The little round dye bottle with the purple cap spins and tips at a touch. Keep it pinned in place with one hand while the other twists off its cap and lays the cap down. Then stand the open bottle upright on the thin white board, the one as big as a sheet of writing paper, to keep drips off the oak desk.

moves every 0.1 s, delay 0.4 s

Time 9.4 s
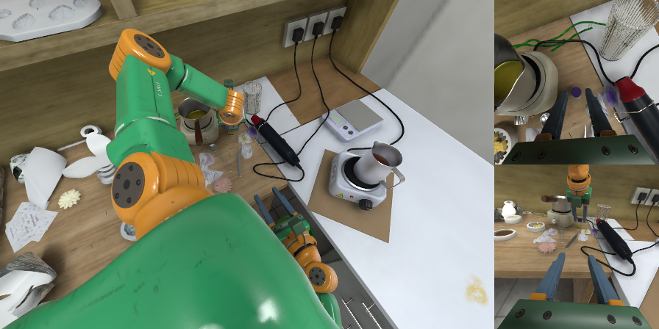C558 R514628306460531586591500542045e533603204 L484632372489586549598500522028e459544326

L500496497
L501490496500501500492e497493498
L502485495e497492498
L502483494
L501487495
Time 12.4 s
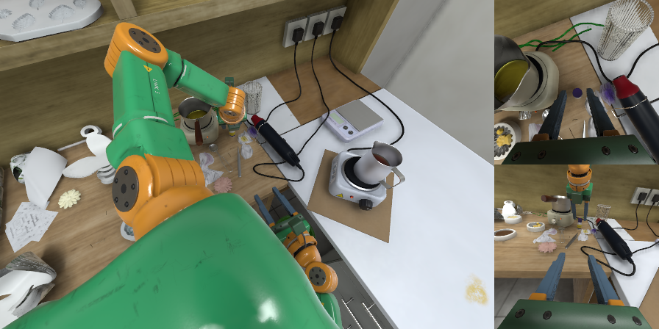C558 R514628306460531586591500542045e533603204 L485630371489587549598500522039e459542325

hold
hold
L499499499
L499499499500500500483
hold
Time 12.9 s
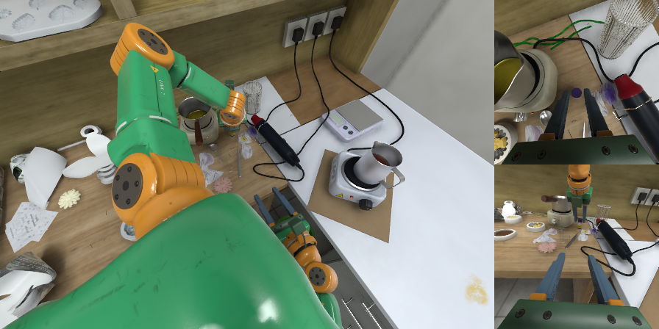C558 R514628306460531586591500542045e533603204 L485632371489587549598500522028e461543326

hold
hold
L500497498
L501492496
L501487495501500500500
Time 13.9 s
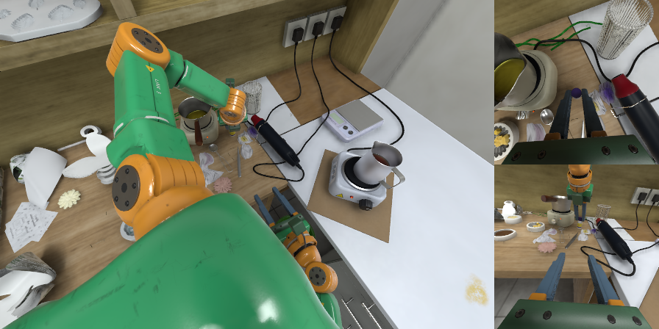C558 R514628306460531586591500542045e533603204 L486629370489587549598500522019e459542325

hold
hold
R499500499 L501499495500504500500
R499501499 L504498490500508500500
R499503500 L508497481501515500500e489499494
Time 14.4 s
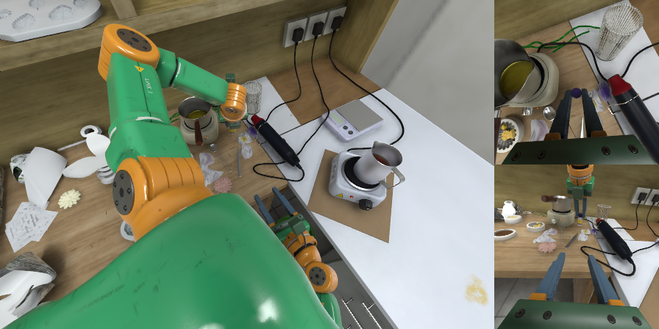C558 R514628306460531586591500542045e533603204 L486626369489587549598500522019e456542324

R499505501 L513497472501522500500e494486495
R499507502 L516497466500526501500e502477497
R499508503 L516498463499528501500
R498508503 L516498463499529501500
R497509503 L516499464499530500500
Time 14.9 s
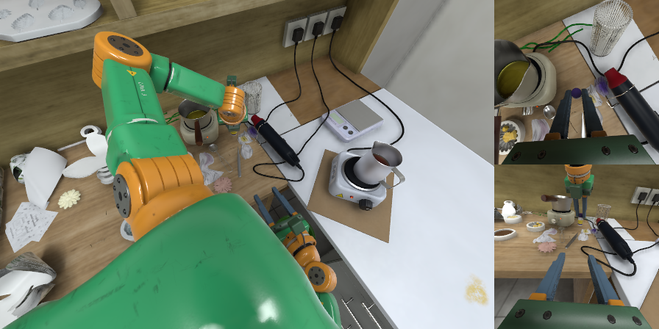C558 R514629306460531586591500542045e534603204 L488626365495586550599500510019e453543322

R497508503 L514499466499530500500e497489495
R498506502 L512499469499530500500e491495493
R499504500 L511500472500529501500e485500492
R499502500 L510500473500530500500e484503490
L509500474500530500500e489500492
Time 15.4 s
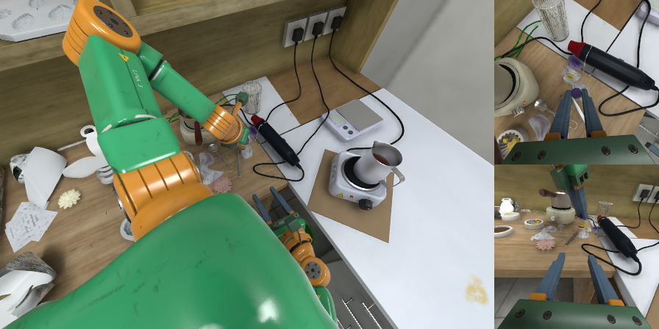C558 R513633309460531586591500542045e534603207 L497624348519586547592500461019e452534321

R500500499 L509500474500530500500e492499494
L508501474500529501500e497499497
L509501475500529501500e499500499
L509501475500530500500e505497502
L509502476500529500500e510496506
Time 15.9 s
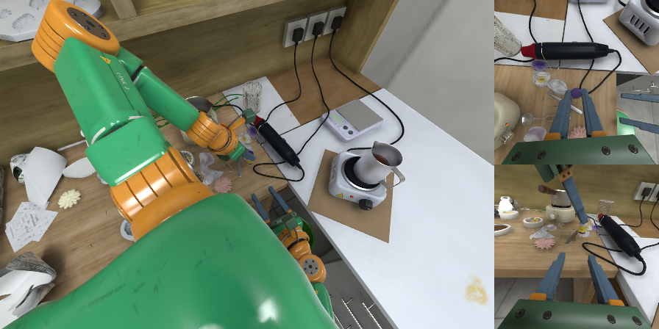C558 R512635310461531586591500541045e534602209 L503624334541586530559500420019e446533317

L507512479500522500500e507510508
L506520483500514500500e502524508
L503520490500507500500e498524505
L500514495
hold
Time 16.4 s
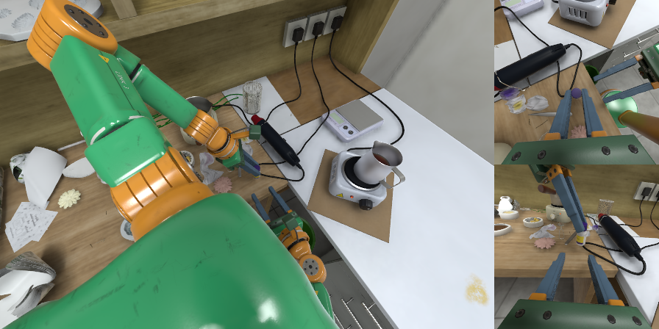C558 R512635310461531586591500541045e534602209 L508625322549587506511500401019e447532317

hold
L500502499
hold
R500501500500500500497
R499503504 L500501499
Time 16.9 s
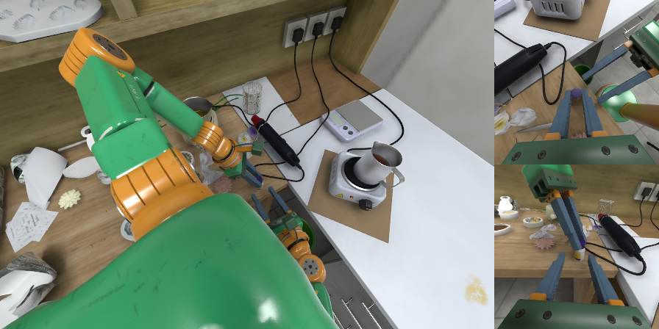C558 R512635310461531586591500541045e534602209 L510633317550586499498500400019e447541319

R498504508 L500500499
R498502506e511499509
R498500501501499500500e523498506
R499500498e529495505
R499500498500499501500e528493508
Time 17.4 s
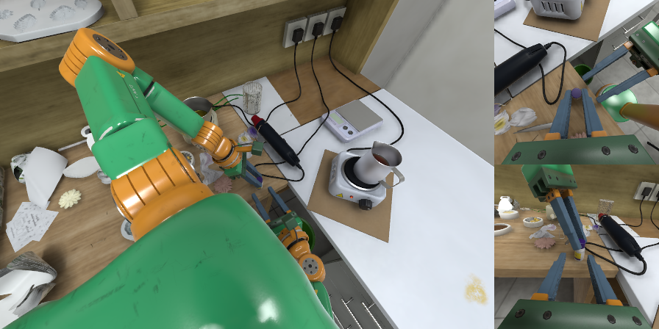C558 R512636310461531586591500541042e534602210 L510633318550587499498500400019e447541320

R498500498e525492509
Re520492509
Re513494507
hold
hold
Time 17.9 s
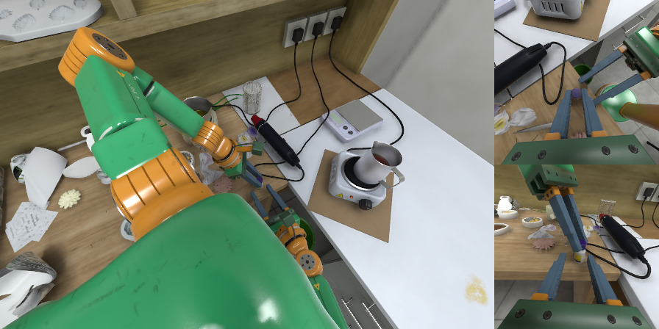C558 R512636312460531586591500542042e544600213 L509632317550587499498500400019e447541319

R499499499500500500496e502498503
R498503506e494499508
R496508515e480501515
R495508517e475501517
R495506513500500500493e480499514
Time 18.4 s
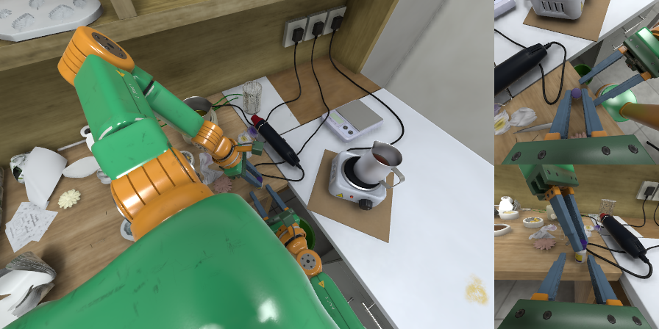C558 R512637312461531586591500542042e550598216 L509632317550587499498500400019e447541319

R497504506e489499509
R498502502500500499481
hold
R497500498
hold
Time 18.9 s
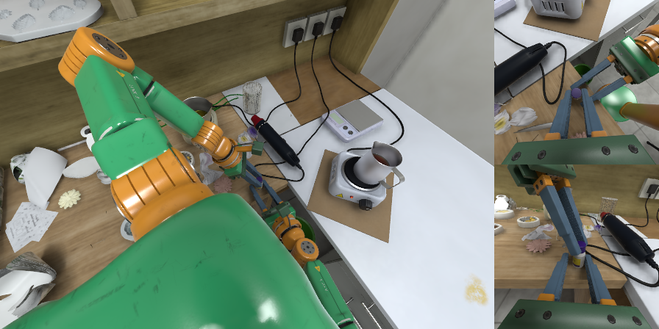C558 R510639318460531586591500542031e543598222 L509633317550587499498500400019e447541319

L502500499500500499514
hold
L501500499501500499500
hold
hold
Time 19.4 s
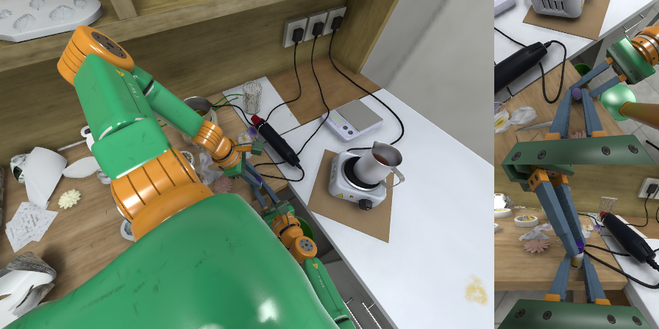C558 R510640319461531587591499541022e542598223 L509632317549587499499499400019e447541319

L500497499502504501500
L499494499505509504500
L499493498510519508500
L500495497514529511500
L500497498516538513500e522489510
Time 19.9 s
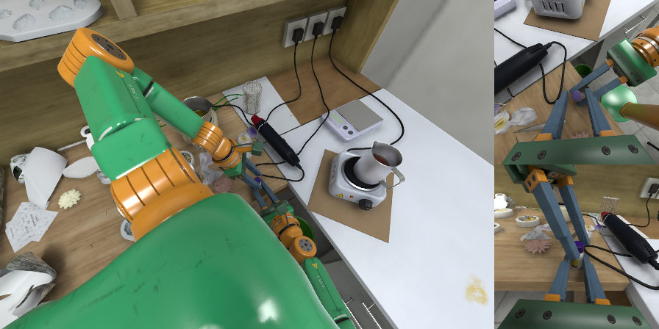C558 R510640319461531586591500542022e542598223 L509632317550587499498500400033e447541319

R500500499 L500497498517543514500
L501497498515547515500e544477511
L501497497512548515500
L502498497509549515500e558473500
L501498498507549514500e540488498
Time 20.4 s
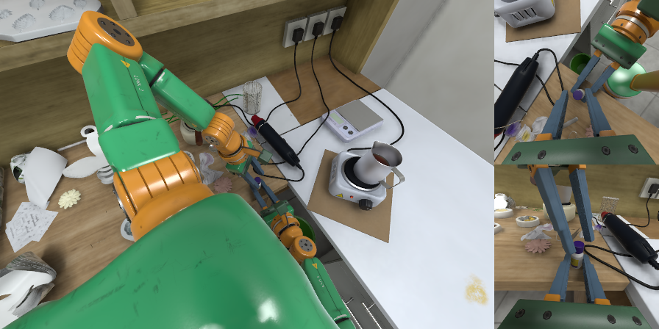C558 R510640319461531586591500542022e542598223 L509630318536593499459515410033e453537322

L500498499505550511500e520499500
L499498499503551508500e507505502
L499499499502551504500e502506502
L499500499501551502500
L500501499501550500500
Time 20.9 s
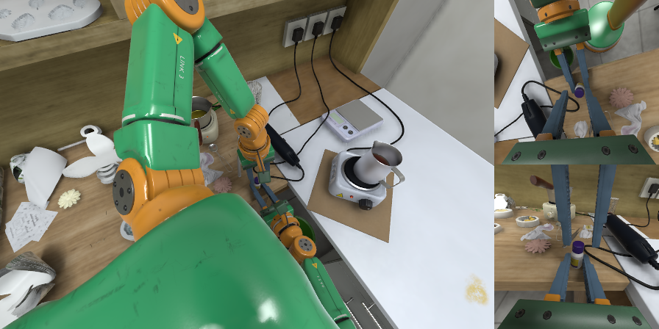C558 R509639319461531586591500542022e541598223 L509628318508600500403508476033e477526324

L500501499501547500500
L500500499500537500500
L500500499500525500500
L500500499500513500500
hold
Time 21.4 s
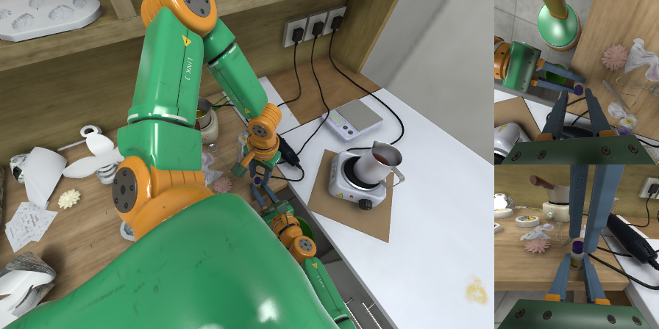C558 R509640319461531586591500542022e542598223 L509628318500600500421500561033e480527325

hold
hold
hold
hold
hold
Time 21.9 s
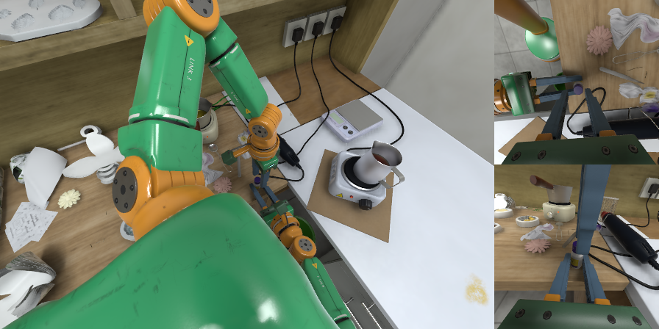C558 R509640319461531586591500542022e541598223 L509628318500600499451500587033e480527325

hold
L498503499
L497506499
L496507499
L496506499
L498504499
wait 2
L499499498501500500495
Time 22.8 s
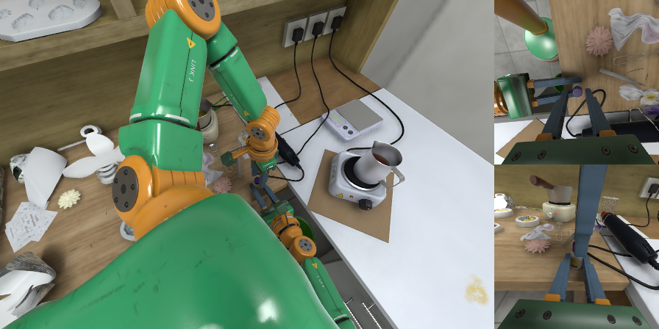C558 R509640319461531586591500542022e542598223 L508630318500600499451500587033e480528325

hold
L500500499
hold
L500500499500500500482
hold
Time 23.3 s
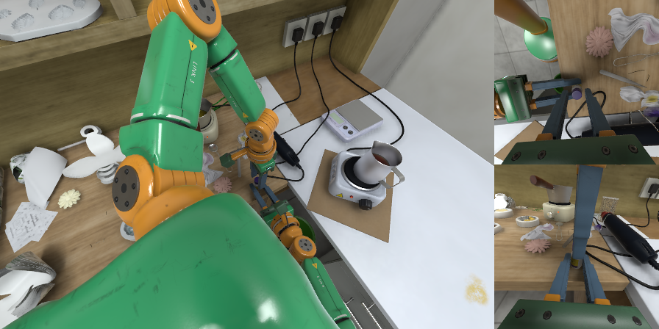C558 R509640319461531586591500542022e541598223 L507631318500600500451500587028e481529325

hold
hold
L499500498500494500500
L499500498500484500500
L500500498499470500500
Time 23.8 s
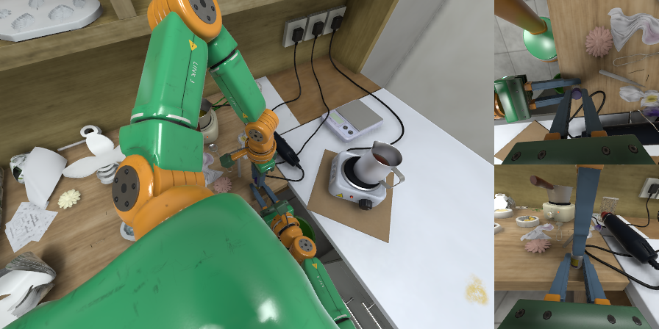C558 R509640319461531586591500542022e541598223 L507631318500600500451500587019e481529325

L500499499499457500500
L500499499499449500500
L500499499500446500500
L500499498500445500500
L500499498499445500500
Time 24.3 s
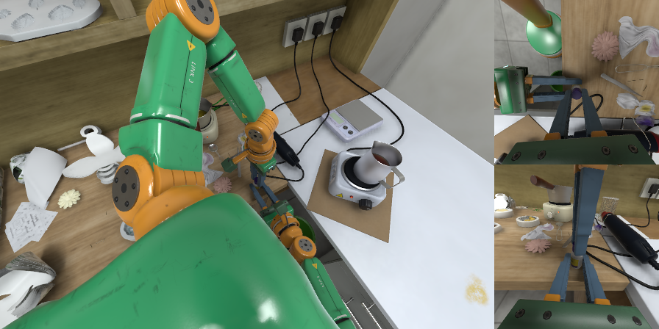C558 R509640319460531586591500542022e541598223 L507631318500600500433500574019e480529326

L499499498499445500500
L500499498499445500500
L500499498499445500500
L500499498499445499500
L500499498499445499500
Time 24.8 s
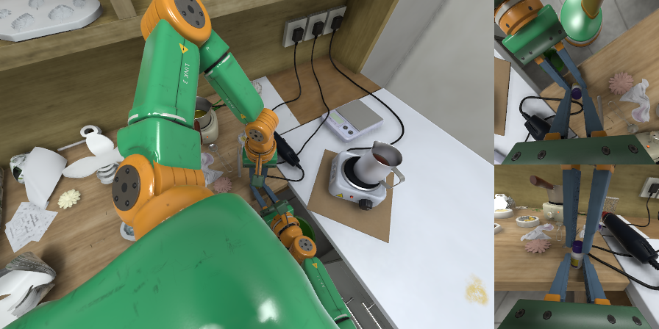C558 R509640319460532586591500542022e542598223 L507631318500600500401500489019e476532326

L500499498499445500500
L500499498499445500500
L500499498499445499500
L500499498499445499500e496501500
L500499498498445499500
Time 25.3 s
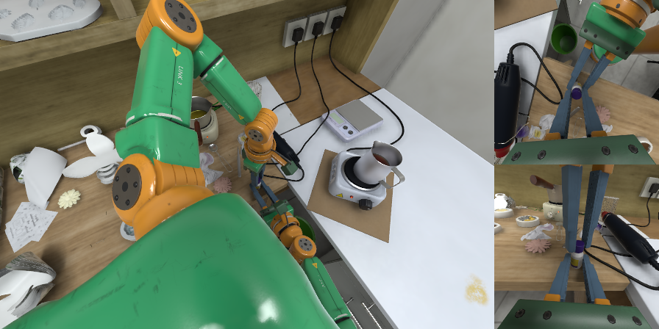C558 R509640319461532586591500542022e542598223 L507631318500600501454501411019e473534327

L500499498498445499500
L500499498499445499500e497501500
L500499498499445500500e502496500
L500499498499445500500
L500499498499445499500
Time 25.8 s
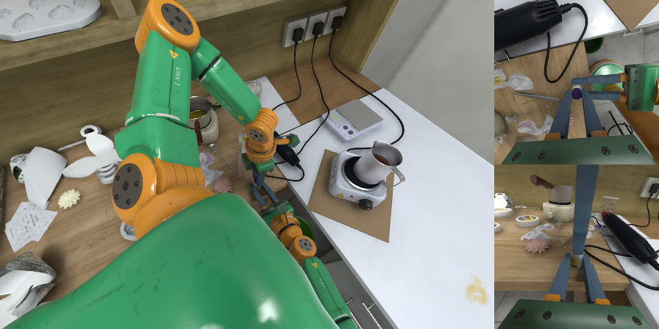C558 R509640319461532586591499542022e542598223 L507631318500600501549501413019e472536327

L500499498499445499500
L500499498499445499500e501497499
L500499498499446499500
L500499498499450499500
R500500499500500501500 L500499498499458499500
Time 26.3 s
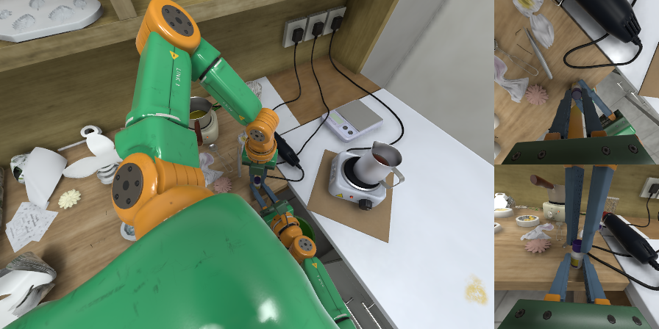C558 R509640319461532586591499542022e542598223 L507631318499600501600501492019e472536327

L500498499500471500500
L500497499
L500496499500497500500
hold
hold
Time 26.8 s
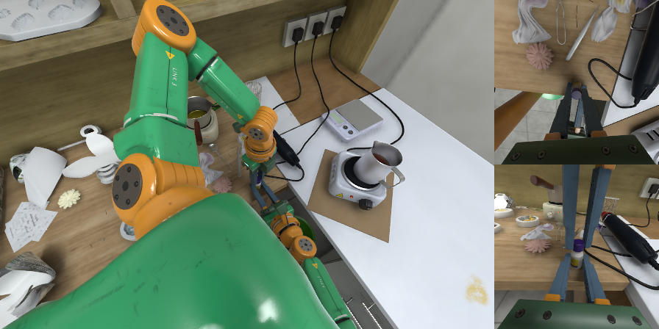C558 R510639319460531586591500542022e542598223 L507630318500600500568500573019e470536327

hold
L500495500
L499490502501501500500
L498491514501507500500
L497496528500513501500
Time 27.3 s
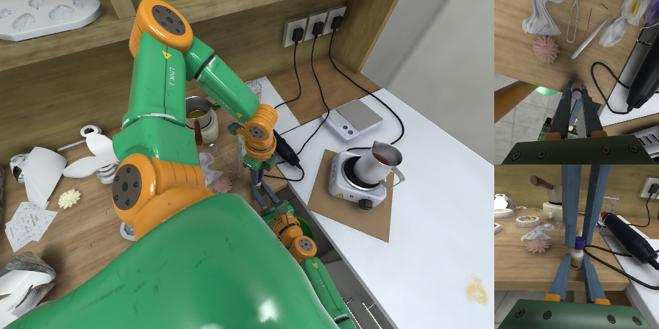C558 R510640319460531586591500542022e542598223 L507629318500600500559500581019e470536327

L496501541500518501500
L495505544501520500500
L496515538502519500500
L498524526502515500500
L499529514502510500500e522508505
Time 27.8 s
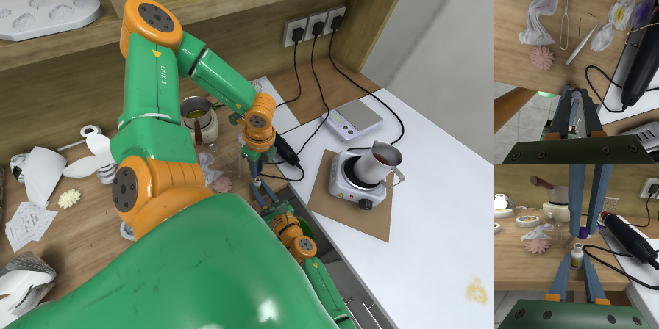C558 R510640319460531586591500542022e542598223 L507626324500600499566501575019e466536327

L500528506501506499500e524503503
L500521501e526501502
L500512500e523498500
L500505500e515496499
L500502500501500500500e506498499
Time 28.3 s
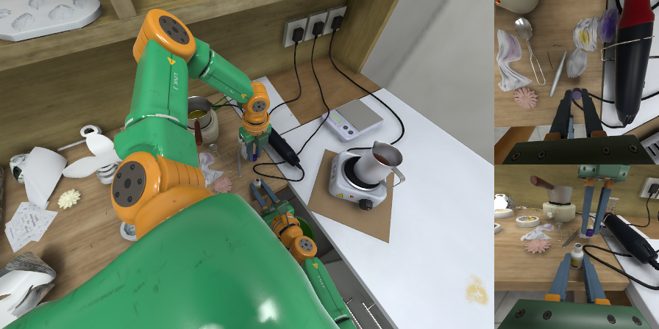C558 R510640319460531586591500542022e542598222 L505635340499600499584501554019e471540328

hold
hold
L500502500500500500513
hold
hold
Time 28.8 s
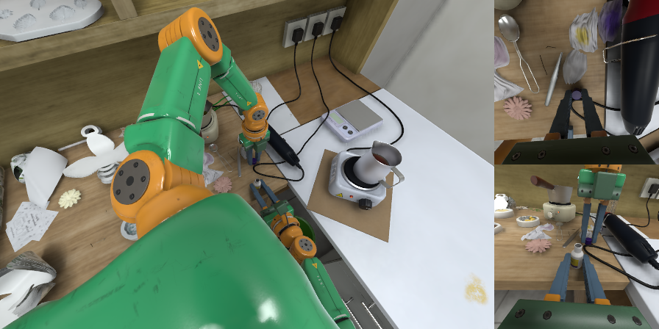C558 R510640319460531586591500542022e541598223 L505641342500600500586500552019e480538329

hold
R500500498500500500518
L499496498500504500500
L499493498501509500500
L500487498502518500500
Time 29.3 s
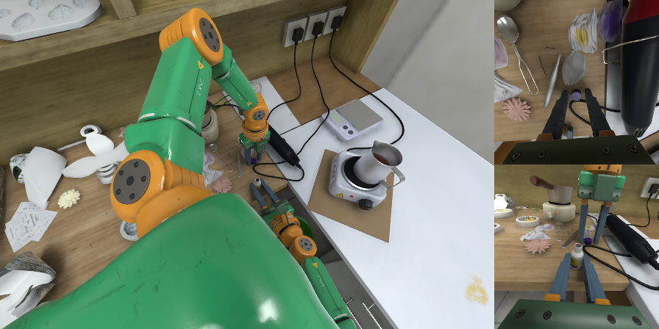C558 R510639319460531586591500542022e542598223 L505641341500600500586500552032e480539328

R500499498 L500482498502526501500
R502497494 L500478498502532501500
R504495489 L499478498503535501503
R507490481 L498483494506535500500
R510486474501500500506 L497488490509535499500
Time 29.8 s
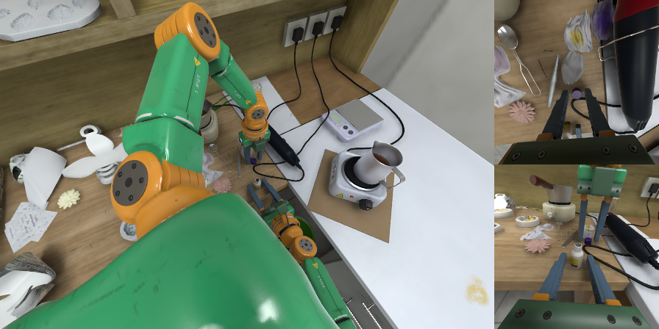C558 R510640319460531586591500542040e542598222 L505638341500600501592500540032e479536327

R512483470 L496492486511534498500e489487495
R512481470500500501503 L496494484512534496504
R508485477 L496495484511533494500
R504491486 L496495486511533493503
R502495494501499500500 L496494487510534492500e469501490
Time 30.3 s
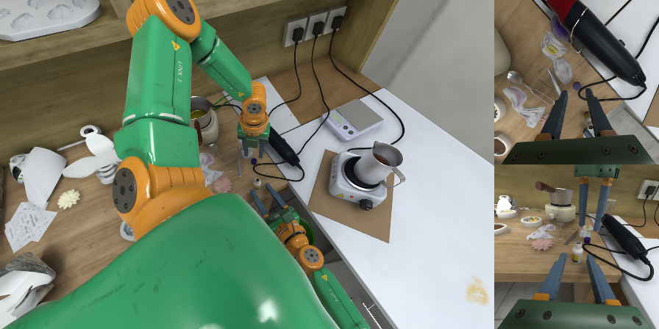C558 R513636312461532586591500541045e552597216 L504629339502600509598500480035e473529325

L496494487509533491500
L496495486508533490500
L496496484507532490504
L496500482505527490500
L497505480504522490500
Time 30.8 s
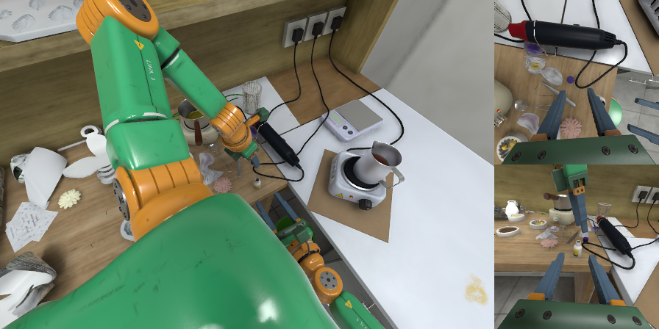C558 R517630303461532586591500541048e563593210 L503627332523595521569499427042e459528322

L499508479503517490500
L499510479502511492500
L500509482500505495500
L501506489
hold
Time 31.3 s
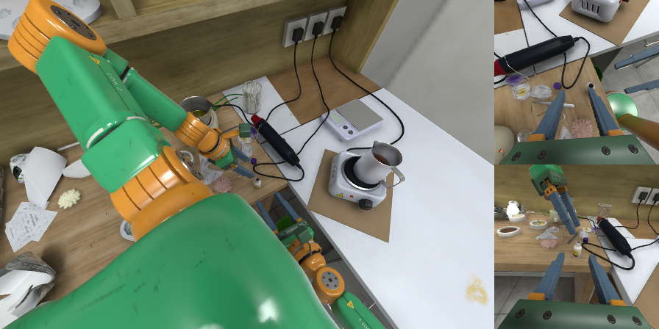C558 R517630303460531586591500542048e563592210 L502626324551585512523500403046e442533313

hold
L499500499
L500501499500501500497
L502503499500503500497
L504507499500507500497
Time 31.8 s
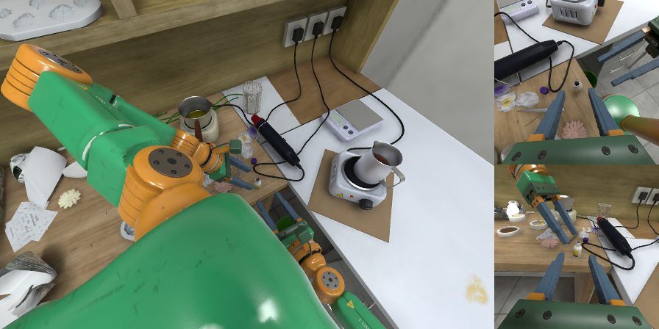C558 R517630303460531586591500542048e563593210 L503629317559580507512500401046e435541309

L507511500500511501500
L510514500500512500500
R500500499 L512516499500510500500
L511514499501506500500
L508511499
